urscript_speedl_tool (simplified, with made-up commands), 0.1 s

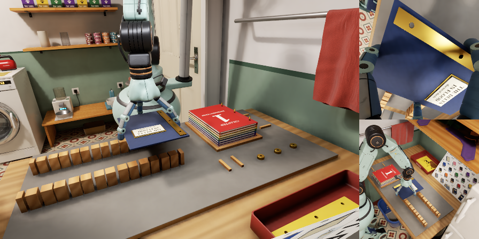R -110 267 576, -1 100 3, 40 4 -92, 142, tips 0 -78 146, 82 42 139, -82 41 139. Base. Camera 363, -2 40 92, 100 4 0

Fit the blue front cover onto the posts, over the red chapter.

speedl(in_tool([0.207, -0.031, 0.002, 0.00, 0.00, 0.00]), a=5)
rq_move(0)
set_thumb([0.000, 0.000, 0.000])
set_index([0.000, 0.000, 0.000])
set_middle([0.000, 0.000, 0.000])
set_base([0.000, 0.000, 0.00])
